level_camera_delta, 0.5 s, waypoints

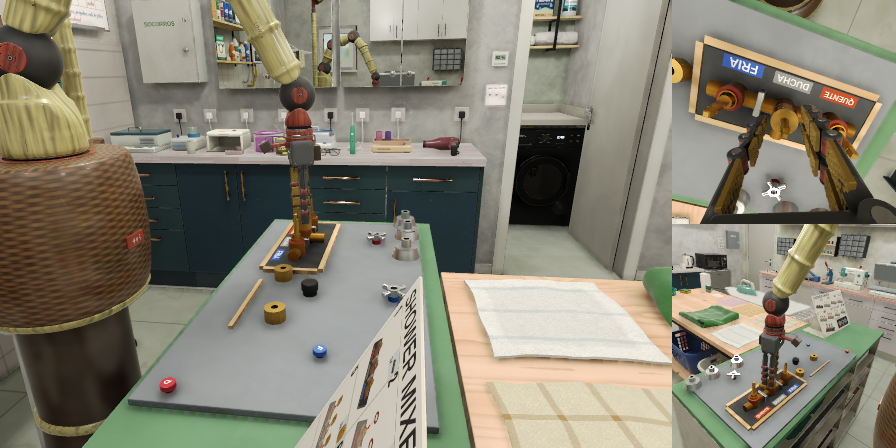R -87 325 1021, 0 100 0, -22 0 98, 45. Base. Camera 1307, -1 33 94, 100 2 0

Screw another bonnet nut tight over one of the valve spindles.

R493435465500470500507 B500500499
